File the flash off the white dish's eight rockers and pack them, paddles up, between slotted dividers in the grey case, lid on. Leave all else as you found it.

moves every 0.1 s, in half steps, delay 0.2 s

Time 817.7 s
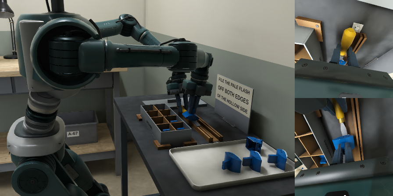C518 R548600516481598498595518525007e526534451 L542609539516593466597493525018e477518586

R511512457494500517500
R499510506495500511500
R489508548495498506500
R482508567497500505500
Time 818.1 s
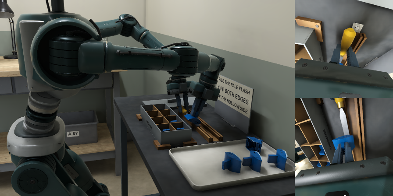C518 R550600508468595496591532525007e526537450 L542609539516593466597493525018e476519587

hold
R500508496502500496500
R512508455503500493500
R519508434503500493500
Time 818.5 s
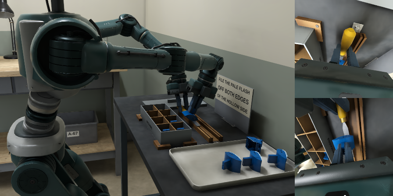C518 R547600516466594494591535524007e521537459 L542609539516593467597493525018e477518586

R515506448503500495500
R508506473
hold
hold
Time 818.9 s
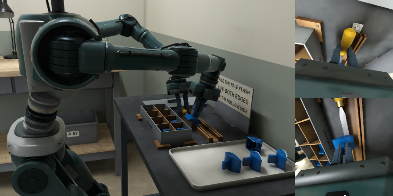C518 R550600506471596496592529525007e527536445 L542609539516593466597493525018e476519587

R501492498500498500500
R497480497501494498500
R487464494503482495500
R476458491502468490500 L500508500
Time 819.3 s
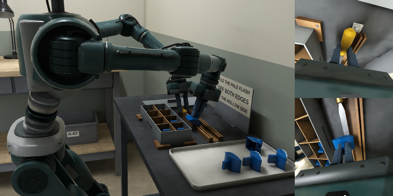C518 R550599505471595496592529526007e528535444 L542609539516593466597493525018e476519587

R463462485507452485500
R452468480510436483500
R445480477514426480500 L500510500
R438492478518420480500
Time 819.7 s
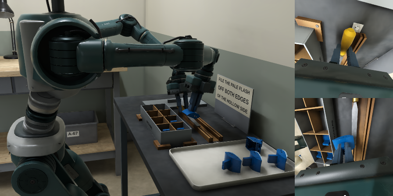C518 R544592503481598492584520551007e530528435 L542609539516593466597493525018e476518586

R436500477521418483500
R436500477522416486500
R438500478525418489500
R439500479525420494500e495502438
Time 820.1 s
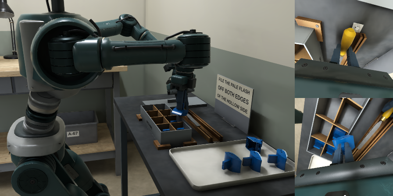C518 R531590498498600499543502590007e531526422 L542609539516593466597493525018e476519586

R447502480521430497500
R457504484517444497500
R469506490513462500500
R483506494508476502500 L500508500
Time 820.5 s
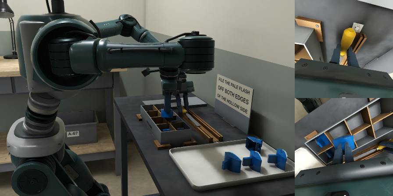C518 R519590494499599515490485598007e530527411 L542609539516593466597493525018e476519587

R495504497
R497502501500496500500
L499510502
hold
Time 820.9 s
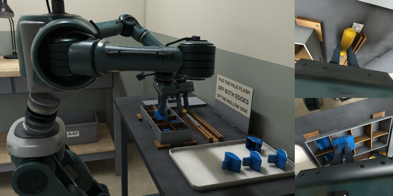C518 R516591492496598519475481595007e530528408 L542609539516593466597493525018e476519587

hold
R500506500
R498514499502500501500
R496528500
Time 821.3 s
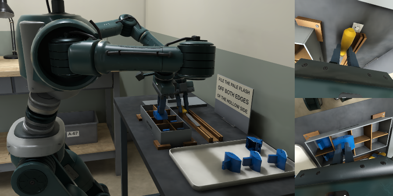C518 R516592492496598519474481595007e530528409 L542609539516593466597493525018e476519587

R496540500
R497550501
R500552500
R500546500
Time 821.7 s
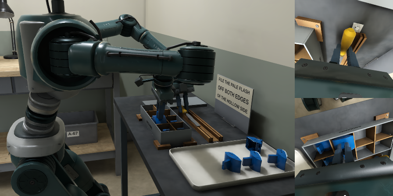C518 R515599492496598520474480595007e530533409 L542609539516593466597493525018e476519587

R500536500
R502522501
R502514501
hold
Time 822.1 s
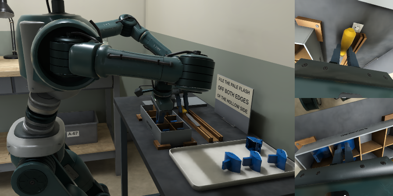C518 R515607492496598520474480595007e529537409 L542609539516593466597493525018e476519587

hold
R500502500500500500510
R500502500500500500506
hold
hold
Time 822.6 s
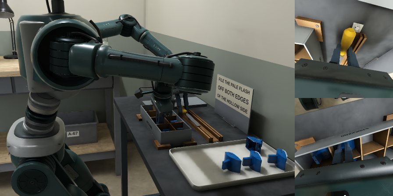C518 R515607492497598520474480594007e529537409 L542609539516593466597493525018e476519587

hold
hold
hold
R503492499
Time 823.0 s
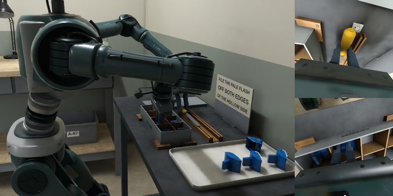C518 R515607492496598520474480595013e529537409 L542609539516593466597493525018e476519587

R502480496
R503464495
R506454487
R516450474499498497500
R528454458499496493500e490462456
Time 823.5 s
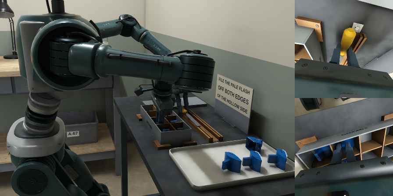C518 R515602491497598520474480594013e529534407 L542609539516593466597493525018e476519587

R540466437496492489500
R553482419495492487500
R559498406496490485500
R566504400496490485500
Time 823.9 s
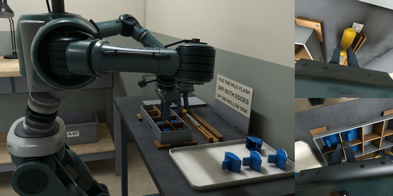C518 R521593481501598518469483594013e526528395 L542609539516593466597493525018e476519587

R567508399494488484500
R567508397495488482511
R567508397496490480500e440498424
R567508397495490482500e439500432
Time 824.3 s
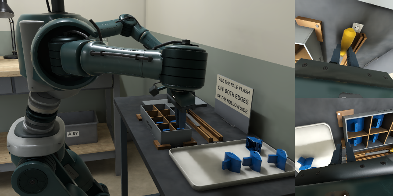C518 R535594460511598516461490591013e515528376 L542609539516593466597493525018e476519587

R567508399495490482500e439500441
R562510403497490483500
R556508416498490486500
R544508432499492488500 L500508500
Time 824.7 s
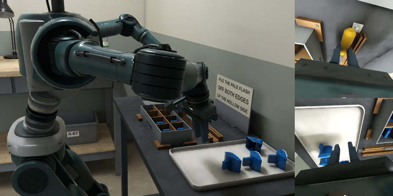C518 R548596438522596515453497588024e502528363 L542609539516593466597493525018e476519587

R530506454498496490500
R519506473498498495500
R509504489
hold
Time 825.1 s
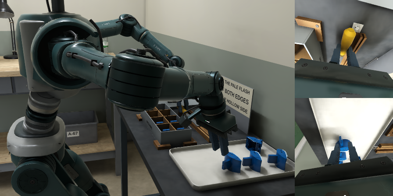C518 R556597426528595515449502586024e497529359 L542609539516593466597493525018e476518586

hold
hold
R502508501500500500495
R504518502
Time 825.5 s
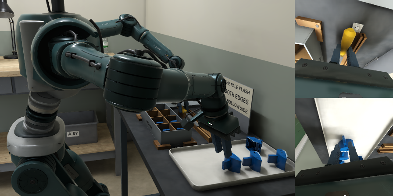C518 R557597425528595515449502586024e497529359 L542609539516593466597493525018e476518586

R507530503
R508538506501498503500
R510542507
R510540507
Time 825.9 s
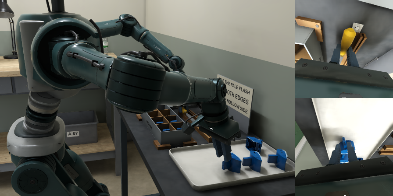C518 R558602425528595515448502586019e498530359 L542609539516593466597493525018e476518586

R509532504
R505520503
R504510502
hold
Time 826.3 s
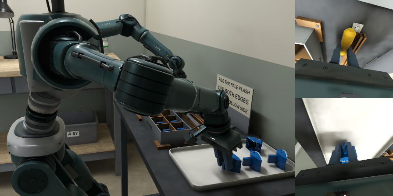C518 R560609426527595515448501585019e501532362 L542609539516593466597493525018e476518586

hold
R500500500500500500481
hold
hold
hold
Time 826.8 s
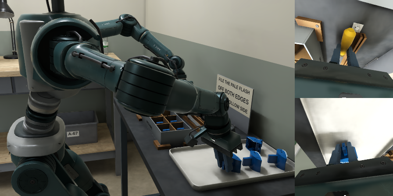C518 R560610426527595516448501585014e501532362 L542609539516593466597493525018e477518586

hold
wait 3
R502490501
R501478503
R498464508498506504500
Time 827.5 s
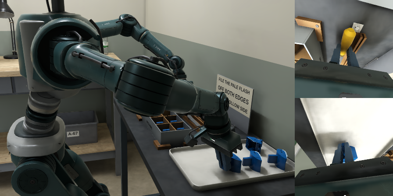C518 R560610426527595515448501585007e501532362 L542609539516593466597493525018e476518586

R498456519497512512500e520482514
R495456540495522524500e545480536
R490464559495534535500e563482560 L499510502
R485476581496544547500e577488582
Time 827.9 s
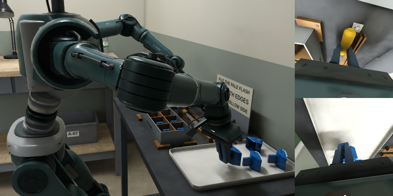C518 R559601429523596513453499588007e505529365 L542609539516593466597493525018e477518586

R483486600498554556500e580496599
R483494609503558561500e572508602
R484496611510560560500e553518590
R484496611517560559500e537530577
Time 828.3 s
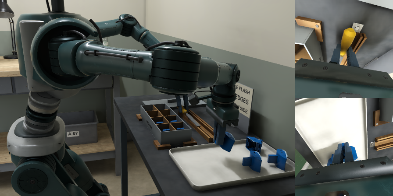C518 R556597447491599508488491599007e521528385 L542609539516593466597493525018e477518586

R486494612524560557500e526540563
R488494611531560556500e512544541 L500508500
R491496610536562552500
R493496607541562545500
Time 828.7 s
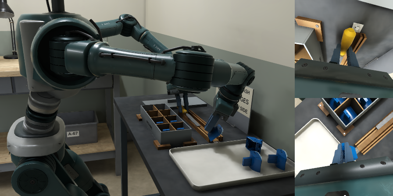C518 R552595471460586532536483592007e527535398 L542609539516593466597493525018e477518586

R493494605547562541500
R495498597548560533500
R497502589547556528500
R498506572541546521500
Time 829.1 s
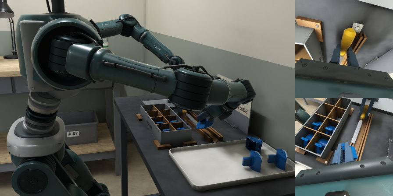C518 R550594493458556572576478561007e524549398 L542609539516593466597493525018e476519586

R500512553532536512500
R500516533519524507500
R499514517510512502500
R500508504504504500500
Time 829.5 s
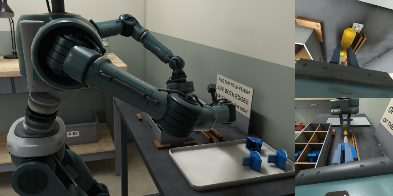C518 R549596507478529593593479529007e519562397 L542609539516593466597493525018e476519586

hold
hold
hold
R502504501
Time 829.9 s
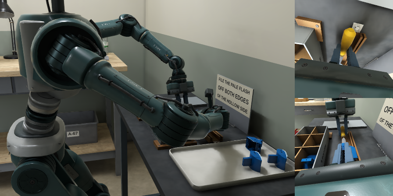C518 R549598508481526595594478525007e518563397 L542609539516593466597493525018e476519586

R503506499
R501510498
R501510498
R502512501
R502500501
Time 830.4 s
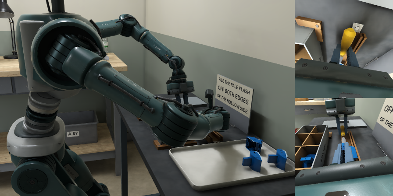C518 R549599508481526595594478525007e518564398 L542609539516593466597493525018e476519586

hold
hold
hold
hold
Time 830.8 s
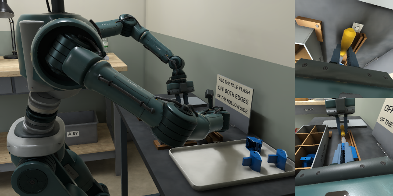C518 R550599508481526594594478525007e518564398 L542609539515593466597493525018e476519586

hold
R500502500500500500514 L499510502
hold
hold
hold
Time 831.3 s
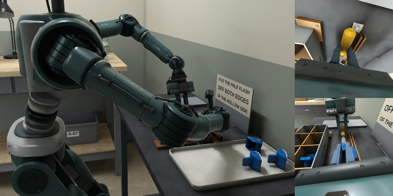C518 R549599508481526595594478525020e518564398 L542609539516593466597493525018e476519586

R502500501496502500500
R502500501486504498500
R499502502472506494500
R499504502455508488500
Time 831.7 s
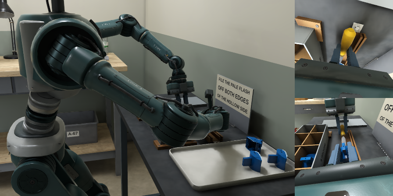C518 R550599508482530594594478525021e519562397 L542609539516593466597493525018e476519587

R500504500445512486500
R501502498439514485500e545352541
R499506497438514487500
R502508496432514484500
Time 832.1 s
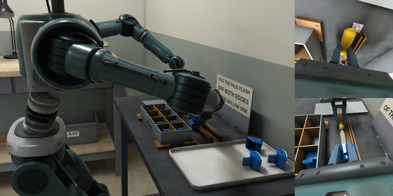C518 R550599508494563577594478525021e527538401 L542609539516593466597493525018e476519587

R504510491426516484500e506362626
R507510490427518482500e494416623
R508508493431518482500e492466609
R506504496447514486500e491488586
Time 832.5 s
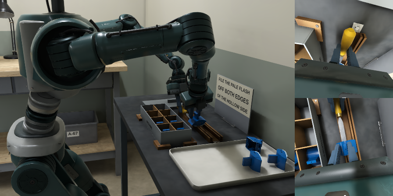C518 R550600507511592537594478525021e529512424 L542609539516593466597493525018e476519586

R503502497464510492479
R503502499482506496500
hold
R500504500
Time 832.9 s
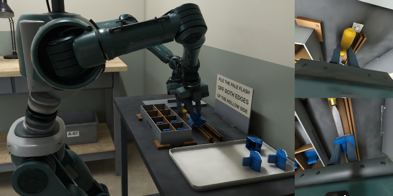C518 R552600506521597509595478524008e527510438 L542609539516593466597493525018e477518586

hold
hold
R499504511500500500500
R500504538501500498500
R500504562503498497500
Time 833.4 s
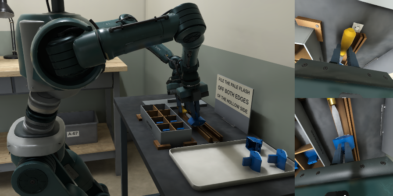C518 R552600506521597509595477524007e527510439 L542609539516593466597493525018e476519586

R500506572
R503506552502500496500
R509508504502500496500
R516510461502500496500
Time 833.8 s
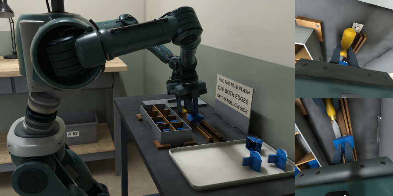C518 R552600517523597510594476524007e525513448 L542609539516593466597493525018e477519586

R521510435502500496500
R516508450
R503508497
R492506541497500503500
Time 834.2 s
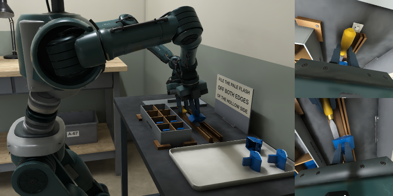C518 R554600510526596511593472524007e527511440 L542609539516593466597493525018e476519587

R483504565498500504500
R485504548500500504500
R493506501
R502508457501500503500
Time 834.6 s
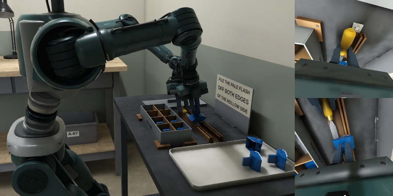C518 R552600517524597510594474524007e525513448 L542609539516593466597493525018e476519587

R506508434498500504500
R502508448498500504500
R488506497
R478506538
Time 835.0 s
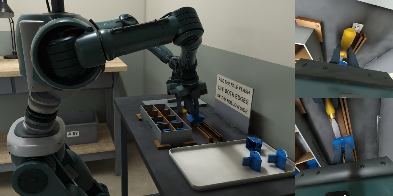C518 R552600510523597510594476524007e527511439 L542609539516593466597493525018e476519587

R469504563498500504500
R476506546499500506500
R493506501498498510500
R507508461499498517500
